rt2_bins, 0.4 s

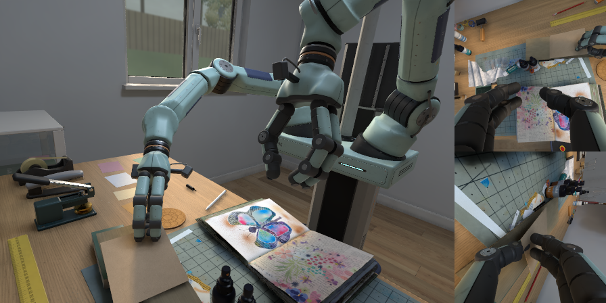R 886 27 62, 44 65 -62, 35 51 79, 0, tips 0 -12 177, 15 9 177, -15 10 177. L 737 227 232, 38 13 -91, -8 -98 -17, 34, tips 0 29 177, 15 -27 178, -15 -27 178. Camera 1084 441 382, -66 -69 -30, -74 67 8

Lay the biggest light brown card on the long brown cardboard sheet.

0 128 127 128 128 128 128 254 128 123 130 128 133 130 128 133 130 128 128 128 128 128 128 197 128 128 128 128 128 128 128 128 128
